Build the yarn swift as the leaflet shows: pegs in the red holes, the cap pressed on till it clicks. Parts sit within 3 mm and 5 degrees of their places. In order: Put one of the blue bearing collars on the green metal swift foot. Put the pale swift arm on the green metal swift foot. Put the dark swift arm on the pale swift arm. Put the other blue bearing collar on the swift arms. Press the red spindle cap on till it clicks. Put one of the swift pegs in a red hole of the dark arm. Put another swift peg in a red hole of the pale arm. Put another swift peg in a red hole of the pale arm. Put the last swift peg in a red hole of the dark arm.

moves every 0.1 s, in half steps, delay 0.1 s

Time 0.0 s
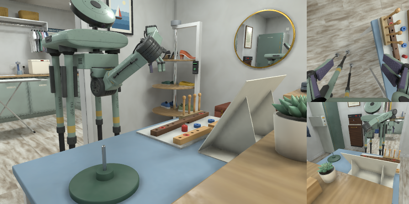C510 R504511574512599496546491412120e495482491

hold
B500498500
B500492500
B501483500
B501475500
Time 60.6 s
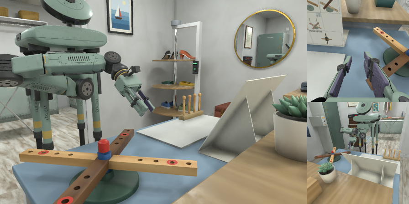C510 R494537437559565451436499423034e374504431

R556504596502482499500e583474485
R557506598500480500500
R556506596499482498500
R556504596499482498500
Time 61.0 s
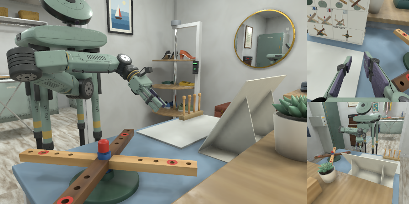C510 R506538457565564460448499415034e392498427

R556506601502480499500e613516495
R552508602500480500500e611524495
R548512603499478498500e602510508
R542512603499476498500e589494520
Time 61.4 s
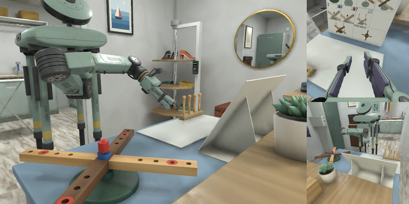C510 R518539479571564469460500408034e416499427

R534514605501474498500
R526518607501472498500
R512524609499468498500
R500528608499466498500
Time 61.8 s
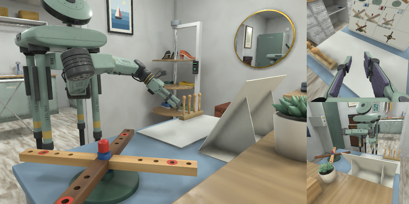C510 R525543502576563484479500402034e435498431

R490532605501464498500
R489534594501464498500
R505530567502474499500
R524522535500488500500e530514512
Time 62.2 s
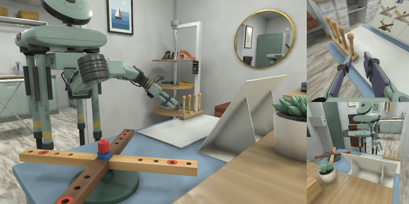C510 R524550523579561503504500400034e447502435

R522514512e516504506
R507506504500498500500e502498499
hold
hold
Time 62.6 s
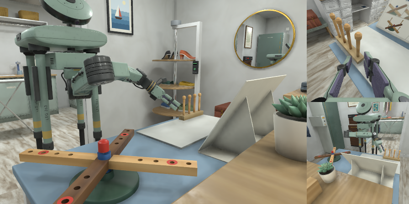C510 R528552526579562506508500400034e451504437

R521508500
R540516501
R551520504
R549520505500500500489
